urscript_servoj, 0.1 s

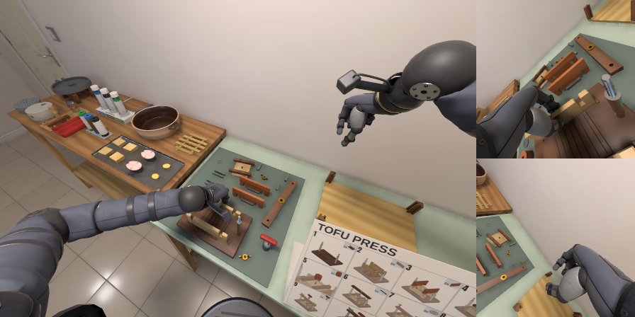R joints 87 56 -63 119 67 -94 58, 514 -220 1223, 0 0 -100, 100 0 0, 17, tips 15 24 124, 15 69 125, 6 43 74, -10 40 66, -22 39 60. L joints 43 44 -76 115 21 -62 52, 467 109 894, 3 4 -100, -91 41 -1, 5, tips 15 -36 125, 24 -57 125, 7 -56 126, -10 -42 56, -22 -42 51. Torso joints 802. Base. Camera 130 8 1514, 69 7 -72, 10 -99 0
servoj([1.5143, 0.9700, -1.1061, 2.0816, 1.1757, -1.6332, 1.0091]) # right
rq_move(211) # right
set_thumb([0.015, 0.024, 0.124]) # right
set_index([0.015, 0.069, 0.125]) # right
set_middle([0.006, 0.043, 0.074]) # right
set_ring([-0.010, 0.040, 0.066]) # right
set_little([-0.022, 0.039, 0.060]) # right
servoj([0.7489, 0.7661, -1.3237, 2.0148, 0.3652, -1.0884, 0.9109]) # left
rq_move(241) # left
set_thumb([0.015, -0.036, 0.125]) # left
set_index([0.024, -0.057, 0.125]) # left
set_middle([0.007, -0.056, 0.126]) # left
set_ring([-0.010, -0.042, 0.056]) # left
set_little([-0.022, -0.042, 0.051]) # left
set_torso([0.802])
set_base([0.000, 0.000, 0.0000])

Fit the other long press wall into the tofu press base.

rq_move(212) # right
set_thumb([0.015, 0.025, 0.124]) # right
set_index([0.016, 0.069, 0.125]) # right
set_middle([0.007, 0.043, 0.075]) # right
set_little([-0.021, 0.039, 0.060]) # right
servoj([0.7428, 0.7748, -1.3191, 2.0080, 0.3770, -1.0609, 0.9103]) # left
rq_move(255) # left
set_thumb([0.015, -0.049, 0.121]) # left
set_index([0.022, -0.051, 0.123]) # left
set_middle([0.006, -0.047, 0.122]) # left
set_ring([-0.010, -0.043, 0.056]) # left
set_little([-0.021, -0.041, 0.052]) # left
set_base([0.000, 0.000, -0.0001])
